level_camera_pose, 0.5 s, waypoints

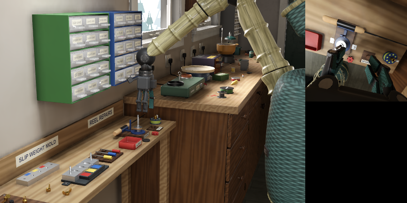R -31 481 1902, -1 100 1, 35 0 94, 67. Camera 606, 0 23 97, 100 -1 0
R492620725499600501535500594067

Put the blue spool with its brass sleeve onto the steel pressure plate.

R505632763500600501535499593067
